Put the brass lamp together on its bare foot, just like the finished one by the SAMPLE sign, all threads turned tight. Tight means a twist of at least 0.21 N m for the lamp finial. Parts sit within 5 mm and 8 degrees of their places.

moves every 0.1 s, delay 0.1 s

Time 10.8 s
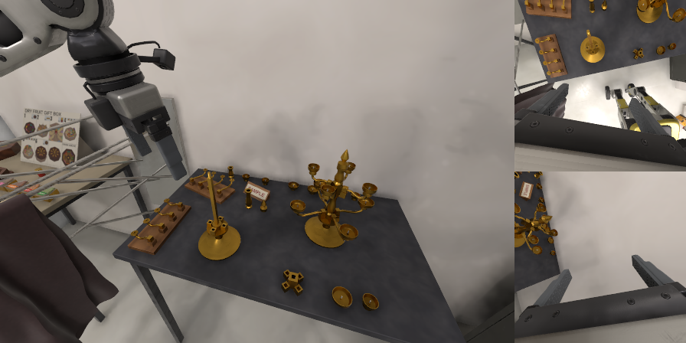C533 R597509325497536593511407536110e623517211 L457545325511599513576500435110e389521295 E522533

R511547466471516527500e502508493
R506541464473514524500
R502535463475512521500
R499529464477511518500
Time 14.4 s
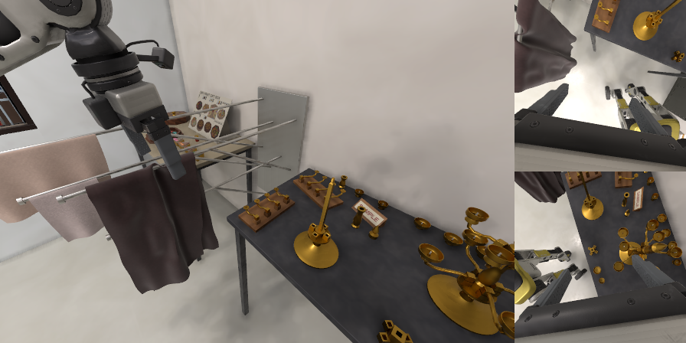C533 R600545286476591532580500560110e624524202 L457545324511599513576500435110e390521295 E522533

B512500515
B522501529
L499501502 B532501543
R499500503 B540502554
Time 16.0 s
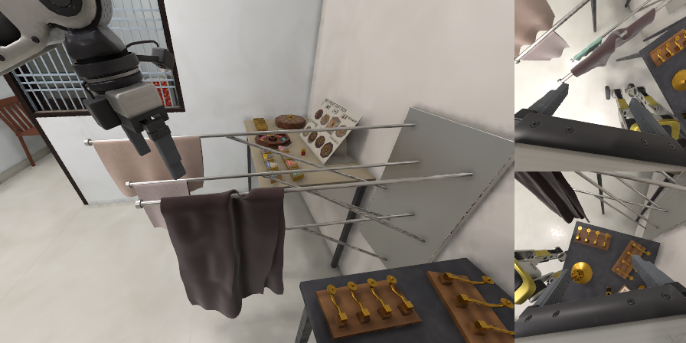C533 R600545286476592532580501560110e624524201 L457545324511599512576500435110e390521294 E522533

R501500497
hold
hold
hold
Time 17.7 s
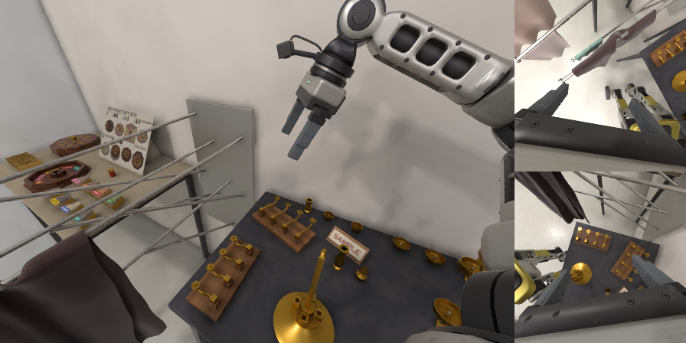C533 R508545344459591498496500600110e590524318 L395545248496599516597500526110e382521176 E466533

hold
hold
hold
hold
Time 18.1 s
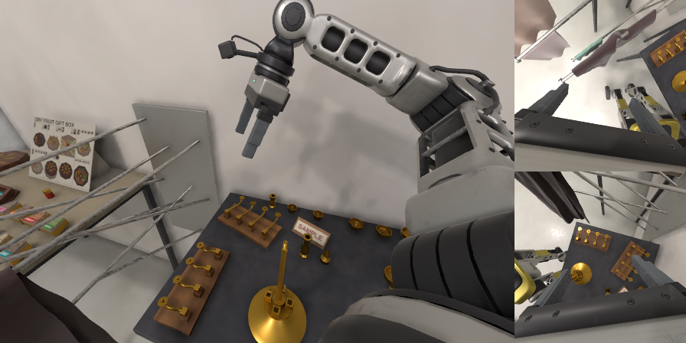C533 R491545345460591492481500598110e576524330 L394545233493599515592500540110e391521159 E458533

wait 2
R500517506500497500460
R501536512500493500460
R501547515500489499460
R501550516500486499463
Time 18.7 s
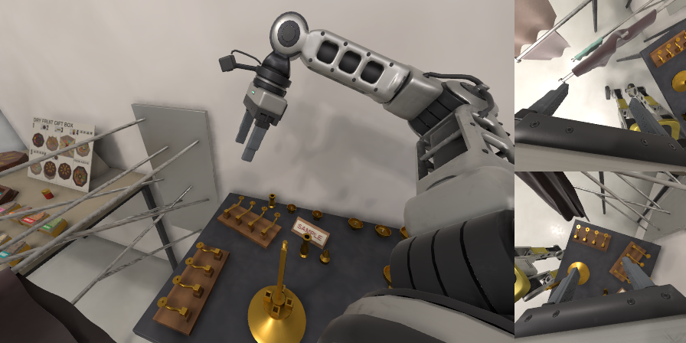C533 R491552347461591490476500597070e576526330 L394545233493599515592500540110e391521159 E458533

R501551516501484500500
R502551516501482500500
R502551516501482499500e488506507
R502552516501482499500e484506509
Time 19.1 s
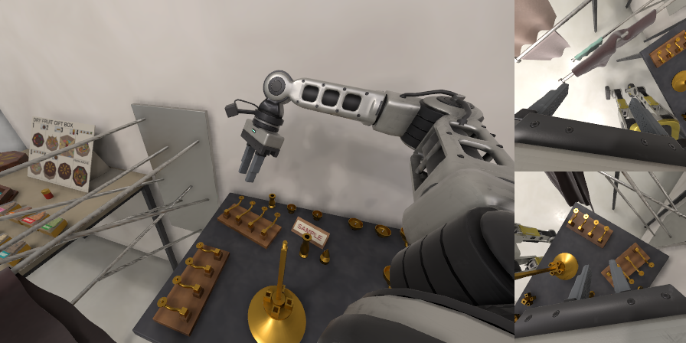C533 R491577355466592480450500587033e573532333 L394545233493599515592500540110e391521159 E458533

R502551517501481500500e481509510
R502551517501482500500e479512510
R502550516501484499500e476512510
R501548515501486499500e474514509
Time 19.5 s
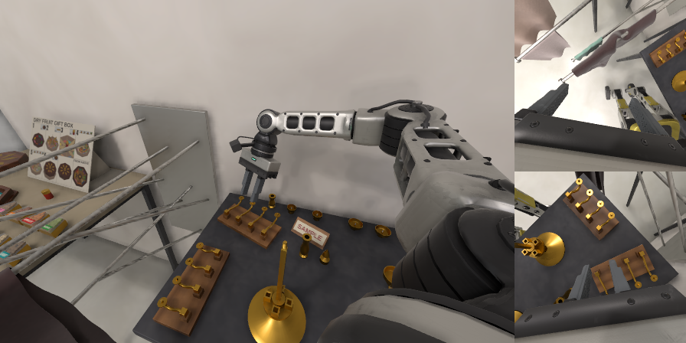C533 R492597361472592473431500572033e566535336 L394545233493599515592500540110e391521159 E458533

R501542513501489500500e479514506
R501536511501492500500
R501528508501495500500
R501521505
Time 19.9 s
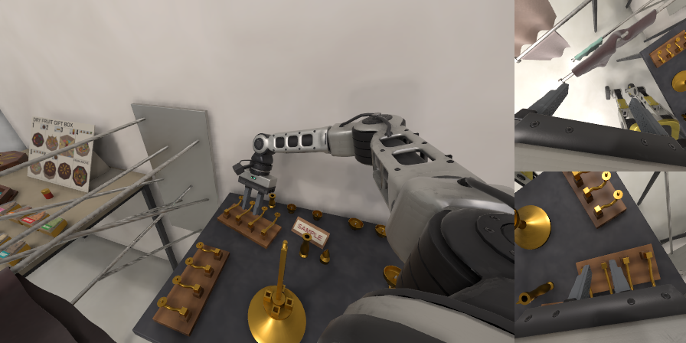C533 R493616367478593469419501559033e556541339 L394545233493599515592500540110e391521159 E458533

R501511503501499500500
R500503501
hold
hold
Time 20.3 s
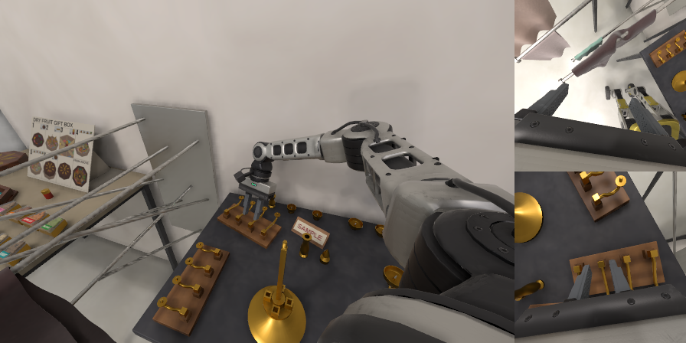C533 R493622369479593469418500557033e554544340 L394545233493599515592500540110e391521159 E458533

hold
hold
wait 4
R500508500
R501516500
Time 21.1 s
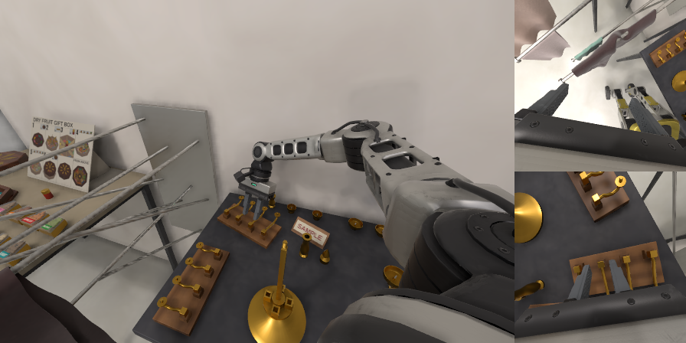C533 R493622369479593470418500557033e554544340 L394545233493599515592500540110e391521159 E458533

R500519500
R500518500
R500515499
R500510500
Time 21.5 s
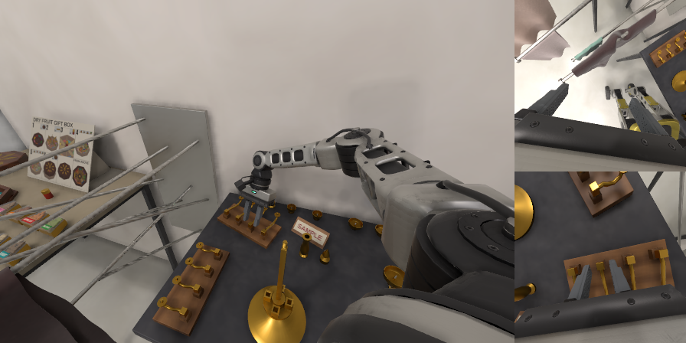C533 R493631368479593469418500557033e551548340 L394545233493599515592500540110e391521159 E458533

R500505500
R500502500
hold
hold
R500500500499500500487
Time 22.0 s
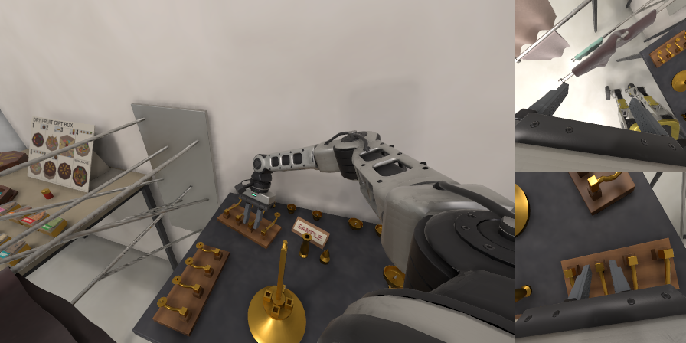C533 R493632368479593469418500557033e551549340 L394545233493599515592500540110e391521159 E458533

hold
R500500500500500500500
hold
R500500500500500500480
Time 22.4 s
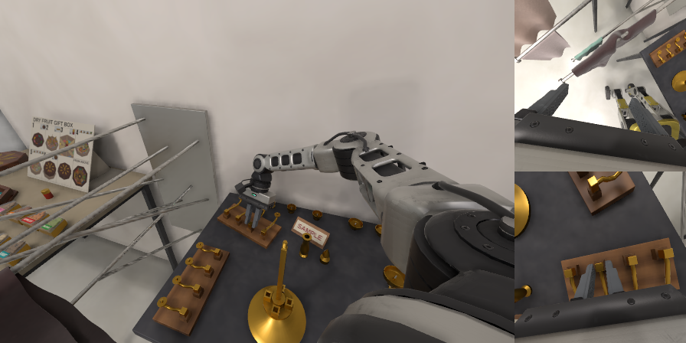C533 R493632368479593469418500557020e550549340 L394545233493599515592500540110e391521159 E458533

hold
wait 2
R500499500
R500496500
R500491500
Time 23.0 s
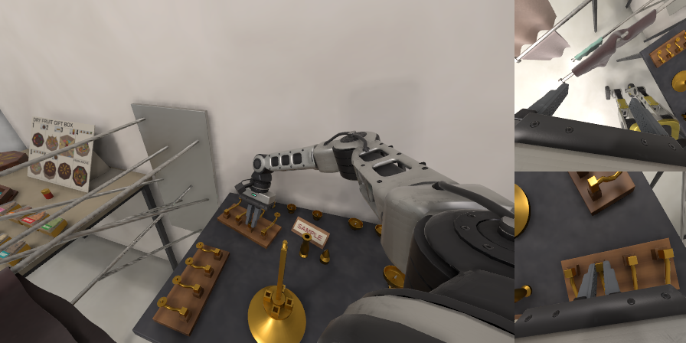C533 R493632368479593469418500557013e551549340 L394545233493599515592500540110e391521159 E458533

R500486500e503490501
R500484500
R500483500
R501486500
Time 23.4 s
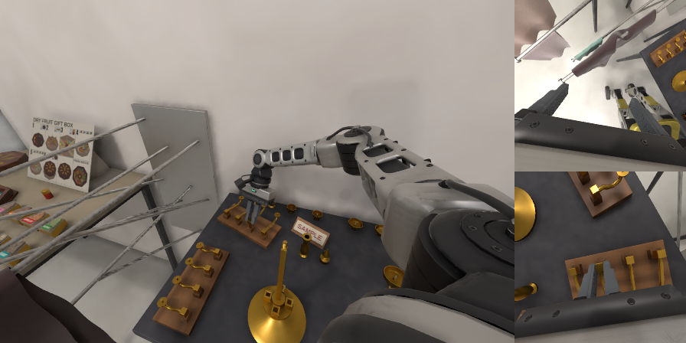C533 R493627368479593469418500557013e552546340 L394545233493599515592500540110e391521159 E458533

hold
hold
hold
R501491486500493500500
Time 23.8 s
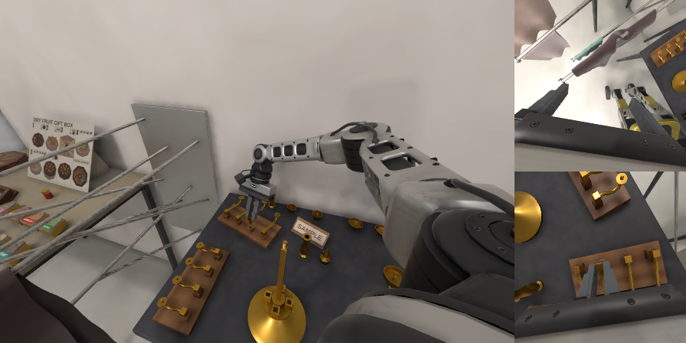C533 R493624368479593469418500557013e553545340 L394545233493599515592500540110e391521159 E458533

R503483471501485500500
R505481462501476500500
R507484459500469500500
R506486462500465500500e503490500
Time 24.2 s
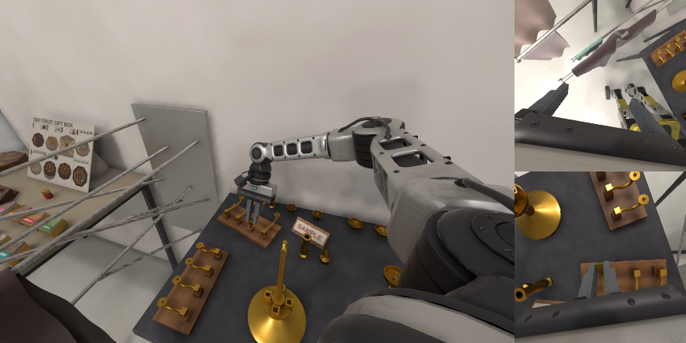C533 R494618358486593466408500538013e558542339 L394545233493599515592500540110e391521159 E458533

R506487465500465500500
R506488467500465500500
R506489468500465500500
R506490469500465500500
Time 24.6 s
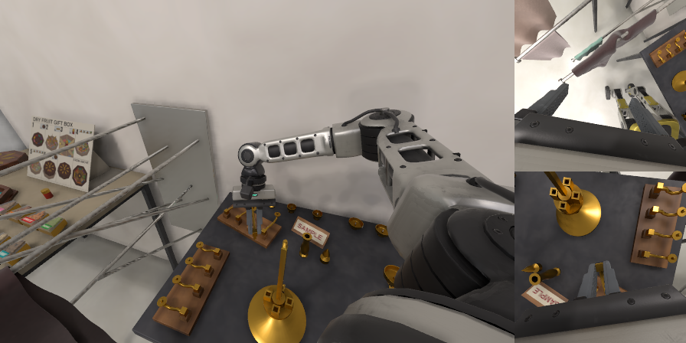C533 R497612342504593464401499486013e559538339 L394544233493599515592500540110e391521159 E458533

R506490469501465500500
R505491468501465500500e493495502
R505492467500466500500e491493502
R506494466500467500500
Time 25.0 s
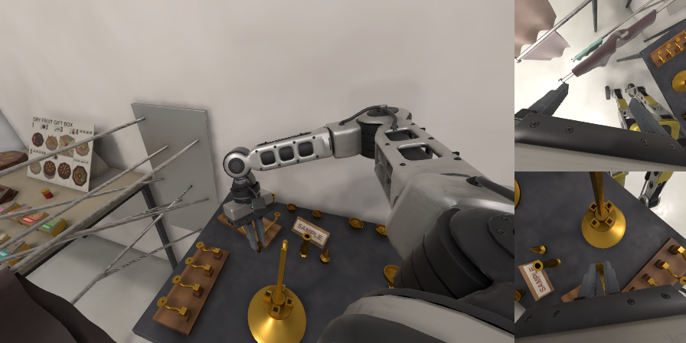C533 R500608328522594473422500437013e557537339 L394545233493599515592500540110e391521159 E458533

R507496465500469501500
R507501467499475501500
R507507471499482500500
R505511478500490500500
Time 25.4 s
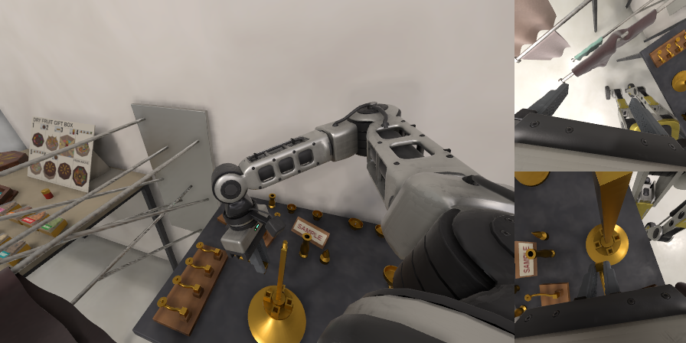C533 R503607313531594485458499409013e553536340 L394545233493599515592500540110e391521159 E458533

R503512486
R501508493
hold
hold
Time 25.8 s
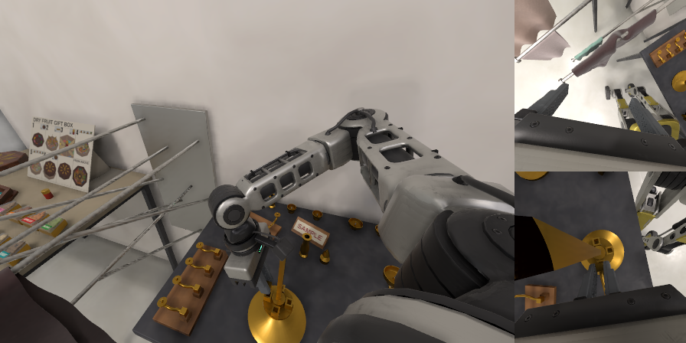C533 R504611306532594488467499406013e550539341 L394545233493599515592500540110e391521159 E458533

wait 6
R501501500500499500500
R501503500500499499500
R501504500
R500505500
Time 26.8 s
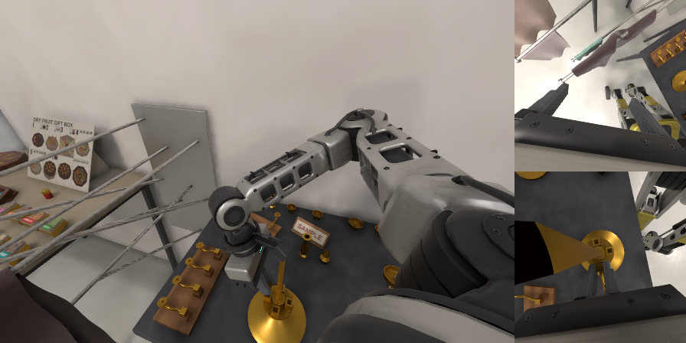C533 R504612306533594488467499406013e549539341 L394545233493599515592500540110e391521159 E458533

R500505500
R500505500
R500505500
R500506500
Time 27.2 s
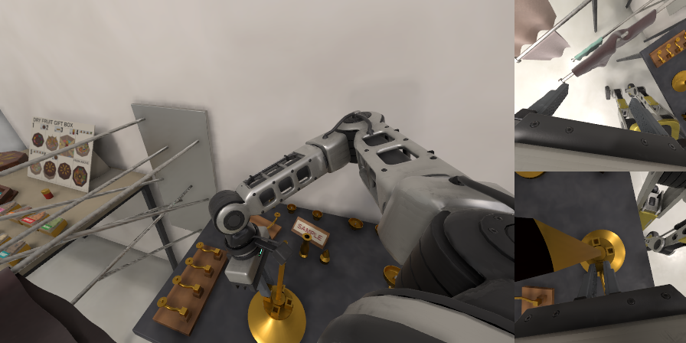C533 R504614306533594488467500406013e549540341 L394545233493599515592500540110e391521159 E458533

R500506500
R500505500
R500504500e497500500
R500503500e497499500
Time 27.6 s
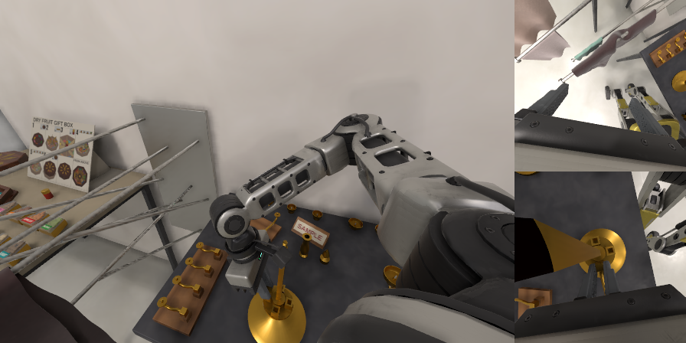C533 R504616306533594488467500406013e549541341 L394545233493599515592500540110e391521159 E458533

Re499499500
hold
hold
R500500500500500500511
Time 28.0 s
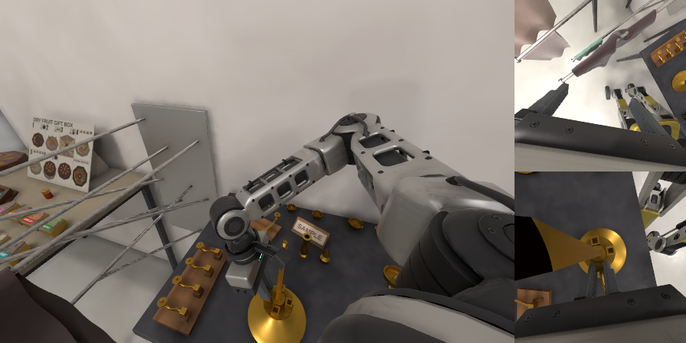C533 R504617306533594488467500406013e548541341 L394545233493599515592500540110e391521159 E458533

hold
hold
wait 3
R498484504500502500500
R495469507500507500500
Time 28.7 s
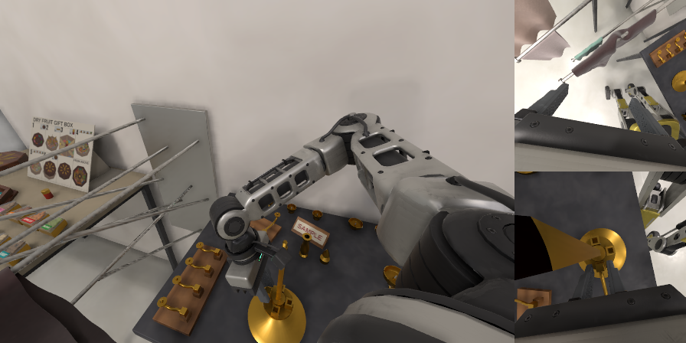C533 R504617306533594488467500406024e548541341 L394545233493599515592500540110e391521159 E458533

R495465508500519501500
R497468508500530501500
R498472508501535501500
R498475507501535501500e526490493
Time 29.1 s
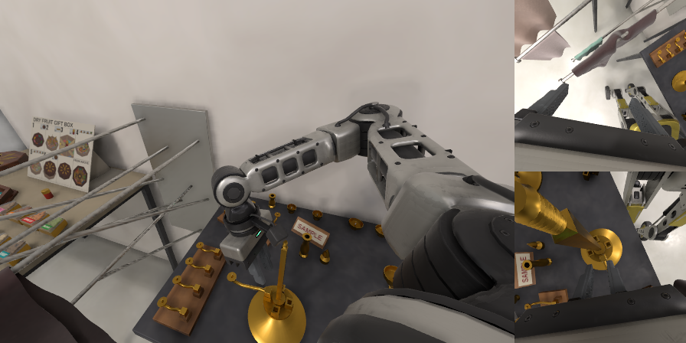C533 R503603310527594480443499418024e555536340 L394545233493599515592500540110e391521159 E458533

R499478507501535501500
R499480507501536500500
R499481507501536500500
R499481508502535500500
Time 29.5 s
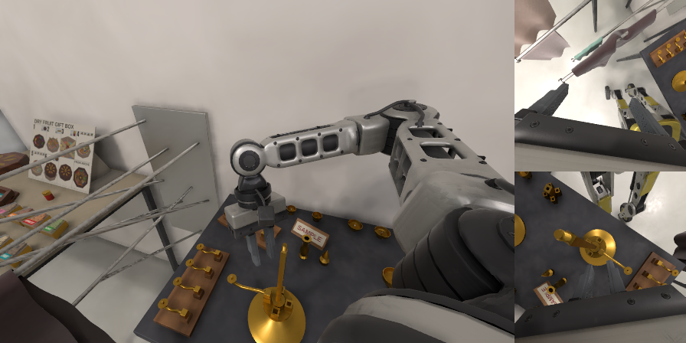C533 R502595313512595471409499459024e567534336 L394547233493599515592500540110e391522158 E458533

R499482507502535500500
R499482507502535500500
R499483508502535499500
R499483509501536499500
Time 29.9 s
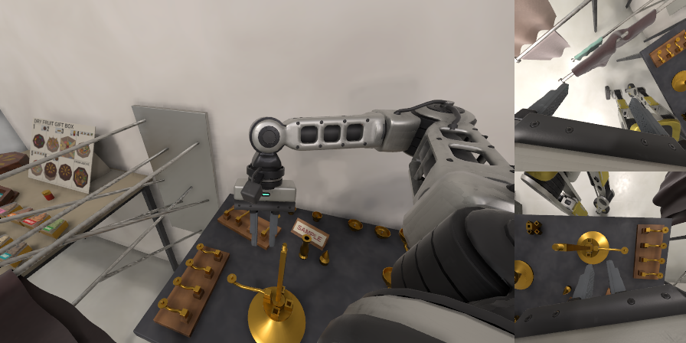C533 R502586316496596471401499512024e576534331 L394547233493599515592500540110e391522158 E458533

R500483509501536499500
R501483509501535499500
R501482509501535499500
R501482509501536498500
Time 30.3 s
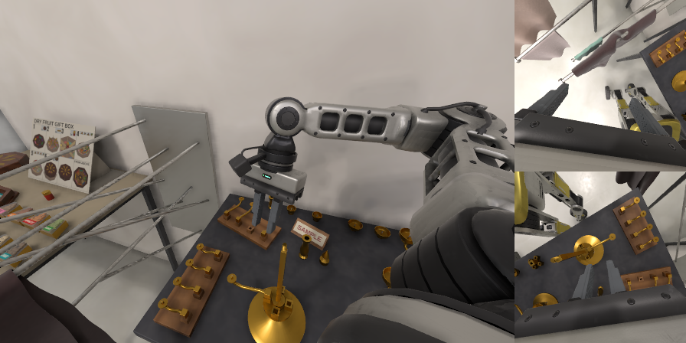C533 R502579320483596479421500562024e582534327 L394547233493599515592500540110e391522158 E458533

R501482510501536498500
R501482511501535498500
R502481511501535498500
R502480510500536498500
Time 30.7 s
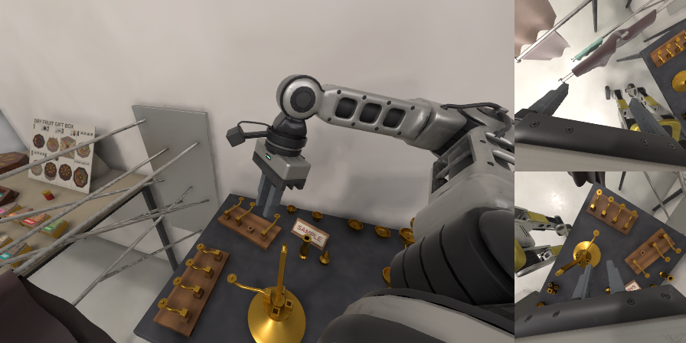C533 R502571325478597492464500593024e585533325 L394547233493599515592500540110e391522158 E458533

R502479510500535499500
R503478511500533499500
R503479511499528498500
R502481509499524498500e494490503
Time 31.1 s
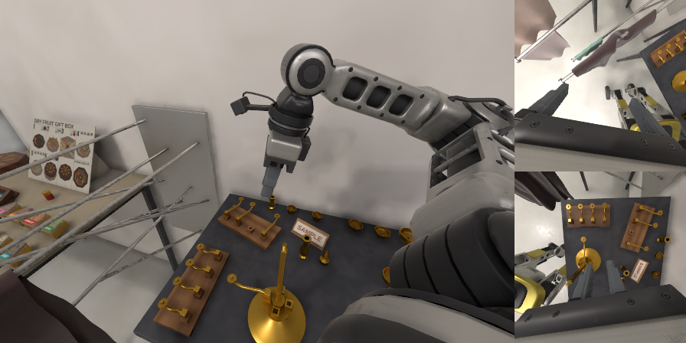C533 R503561329478598504516500599024e583531326 L394547233493599515592500540110e391522158 E458533

R502484508500519499500
R502485507500515499500
R501492504
R500498501500502500500
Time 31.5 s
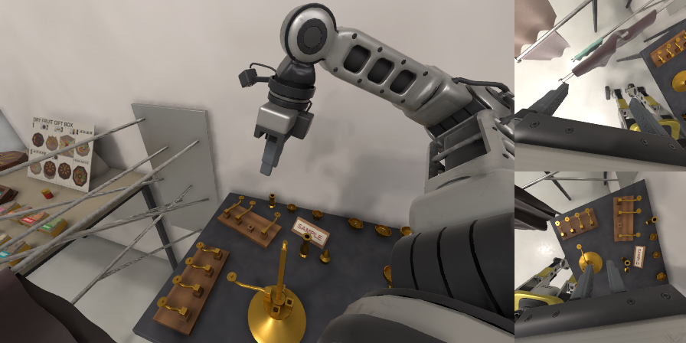C533 R504552333482598509545500589024e581526327 L394545233493599515592500540110e391521159 E458533

hold
hold
hold
B500500507
B500500520
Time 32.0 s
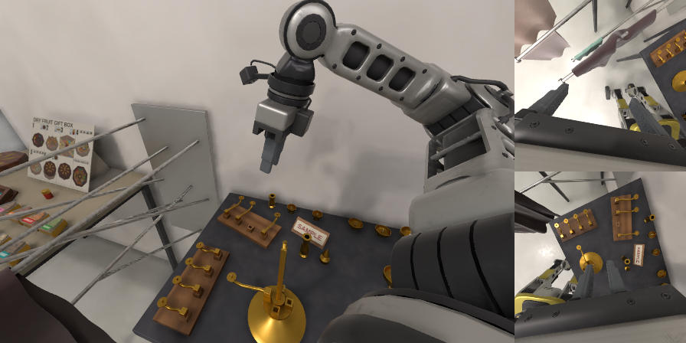C533 R504552333482598509547500589024e580526328 L394545233493599515592500540110e391521158 E458533

B500500535
L499500499 B500500548
B500500558
R499500500 L500500499 B500500565
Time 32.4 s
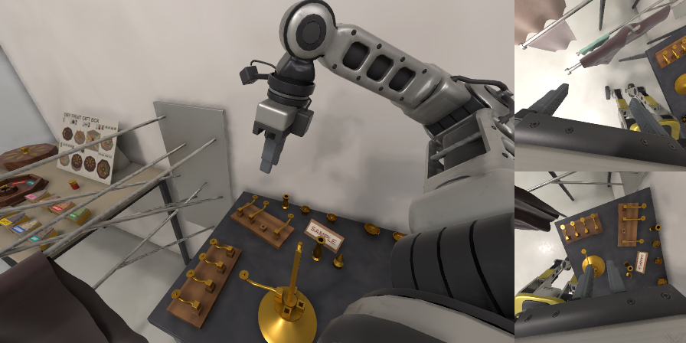C533 R504552333482598509546500589024e580526327 L394545232493599515592500540110e391521159 E458533

B500500570
B500500573
B500500572
B500500567
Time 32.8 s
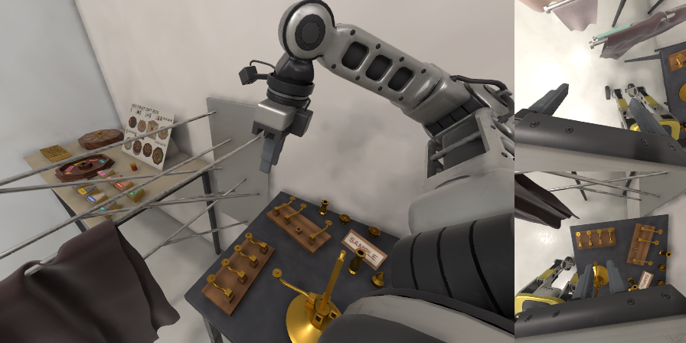C533 R504552333483598509546500589024e577526330 L394545232493599515592500540110e393521155 E458533

B500500560
B500500550
B500500538
R501500500 B500500525
